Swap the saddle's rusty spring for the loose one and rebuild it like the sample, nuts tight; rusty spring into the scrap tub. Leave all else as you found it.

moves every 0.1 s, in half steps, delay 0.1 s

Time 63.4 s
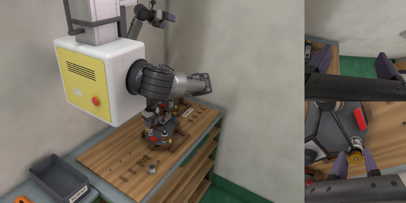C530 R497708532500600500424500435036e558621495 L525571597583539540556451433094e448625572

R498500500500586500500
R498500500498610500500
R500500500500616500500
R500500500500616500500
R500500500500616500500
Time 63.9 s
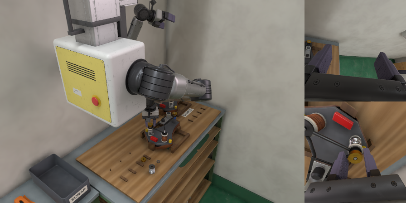C530 R497708532500600500400500500036e559628490 L525571597583539540556451433094e448625572

R500500502500616500500
R500502500500616500500
R500502498500616500500
R500500500500616500500
R500500500500616500500e489536474
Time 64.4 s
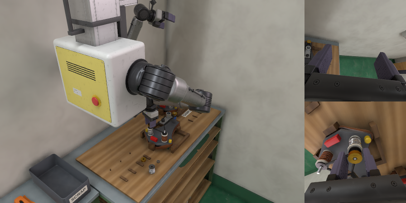C530 R497708532500600500449500586036e558639482 L525571597583539540556451433094e448625572

R500500500500616500500
R500500500500616500500
R500500500500614500500
R498500500500616500500
R500500500500616500500
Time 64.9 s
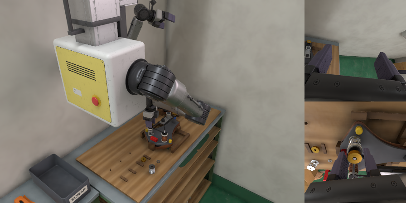C530 R497708532500600500547500588036e554649475 L525571597583539540556451433094e448625572

R498500500500616500500
R500502500500614500500e468536474
R500502500500616500500
R500500500500616500500
R498500500500616500500
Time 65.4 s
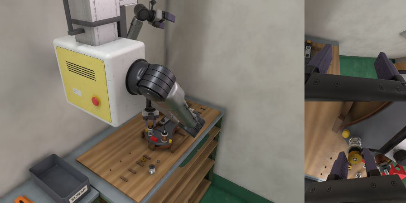C530 R497708532500600500600500505036e546659467 L525571597583539540556451433094e448625572

R498500500500616500500
R500500500500616500500e450530473
R500500500500614500500
R500500502500614500500
R500500500500616500500
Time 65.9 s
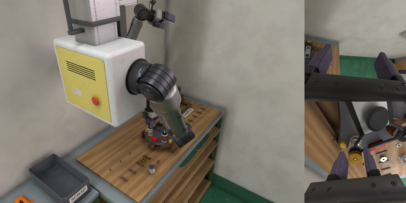C530 R497708532500600500564500423036e533668459 L525571597583539540556451433094e448625572

R500500500500616500500e435524478
R500500500500608498500
R500500500500570498500
hold
R502500500500504500500
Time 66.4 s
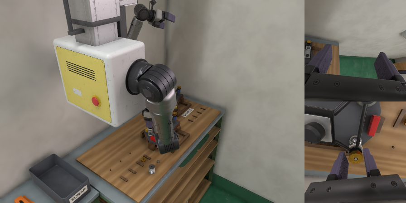C530 R497708532500600500469500405036e517673454 L525571597583539540556451433094e448625572

R500500500500500500480
hold
hold
hold
hold
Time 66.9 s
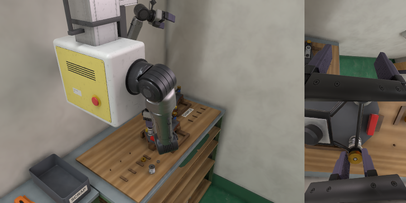C530 R497708532500600500466500406029e517673454 L525571597583539540556451433094e448625572

hold
R502500500500454500500
R502500502500408500500e564484518
R502500500500384500500
R502500500500384500500
R502500500500384500500
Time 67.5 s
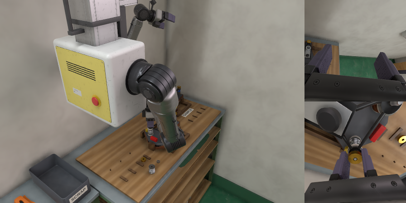C530 R497708532500600500507500400028e527671457 L525571597583539540556451433094e448626572

R502500500500384500500e562466529
R502500500500384500500
R502500500500384500500
R502500500502384500500
R502500500502382500500
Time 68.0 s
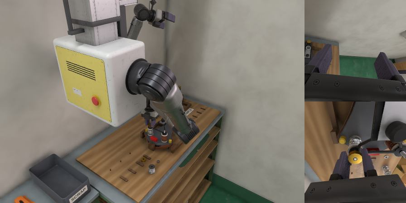C530 R497708532500600500593500463028e541663464 L525571597583539540556451433094e448625572

R502500500500382498500e545458534
R502500500500384498500
R502500500500384500500
R502500500500384500500
R502500500500384498500
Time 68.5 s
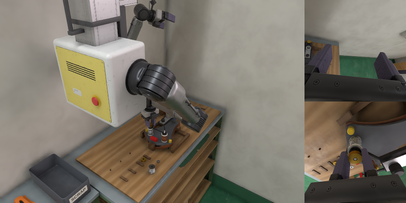C530 R497708532500600500585500553028e551653472 L525571597583539540556451433094e448625572

R502500500500384498500
R502500500500384500500
R502500500500384500500
R502500500500384500500e516452535
R502500500502384500500
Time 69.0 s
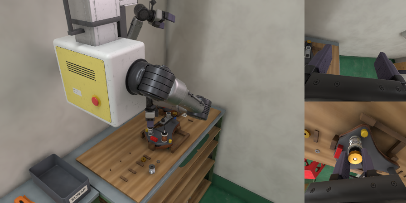C530 R497708532500600500489500599028e556643479 L525571597583539540556451433094e448625572

R502500500502384500500
R500500500500382500500
R500500500500384498500
R500500500500384500500
R500500500500384500500
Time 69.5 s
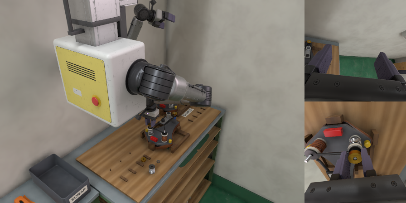C530 R497708532500600500409500541027e559632487 L525571597583539540556451433094e448625572

R500500498500384500500
R500500498500384500500
R502500498500392500510
R502500498500430500509
R502500498500470500500
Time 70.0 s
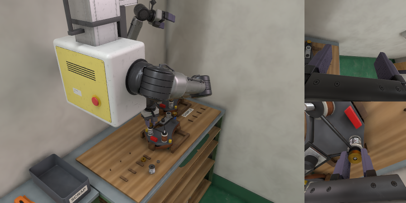C530 R497707532500600500417500445027e558623494 L525571597583539540556451433094e448625572

hold
R498498502502508500500
R500500502500548500500
R500500500500588500500e503522484
R500500500500612500500
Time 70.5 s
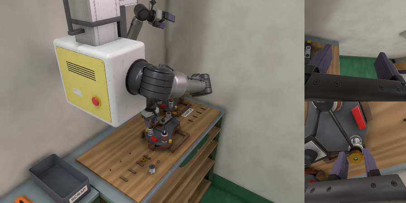C530 R497707532500600500417500444036e558623494 L525571597583539540556451433094e448625572

R500500500500616500500
R500502498500616500500
R498500500500616500500
R500500500500616500500
R502500500500616500500
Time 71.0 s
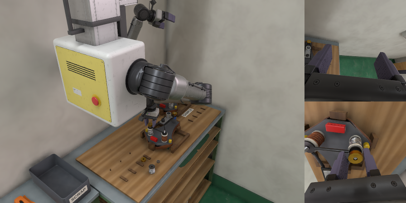C530 R497707532500600500405500531036e559632487 L525571597583539540556451433094e448625572

R500500500500616500500
R498500500500616500500
R500502500500614500500e488536476
R500502500500614500500
R500500502500616500500
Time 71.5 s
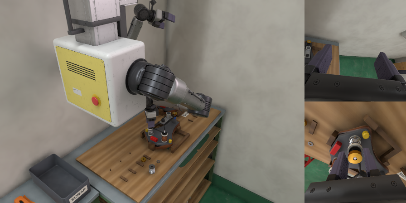C530 R497707532500600500487500599036e557642480 L525571597583539540556451433094e448625572

R500500500500616500500
R500500500500616500500
R500500500500616500500
R498500500500616500500
R498500500500614500500e470536472
